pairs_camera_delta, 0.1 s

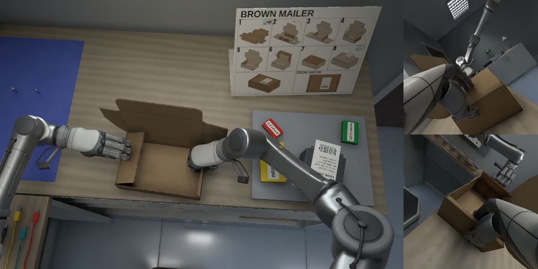R 3 106 1007, -1 34 94, -100 0 -1, 3, tips 17 40 134, 24 61 135, 7 59 135, -11 57 130. L -245 64 959, 63 33 70, -77 12 63, 49, tips 13 -18 134, 25 -84 135, 7 -83 135, -12 -84 131. Base. Camera 1882, 0 -33 -94

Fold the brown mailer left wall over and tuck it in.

R: position x=+0 y=+0 z=+0 rotation rx=+0.1 ry=-0.1 rz=-0.1 grip=-3 thumb thumb_x=+3 thumb_y=+40 thumb_z=-21 index index_x=-3 index_y=-24 index_z=-12 middle middle_x=-2 middle_y=-11 middle_z=-5 ring ring_x=+0 ring_y=-7 ring_z=-3 | L: position x=+14 y=+1 z=+7 rotation rx=+1.2 ry=-7.1 rz=+3.0 grip=+1 thumb thumb_x=+0 thumb_y=+1 thumb_z=+0 index index_x=+0 index_y=-1 index_z=+0 middle middle_x=+0 middle_y=-1 middle_z=+0 | base forward=+0 left=+0 turn_left=+0.0
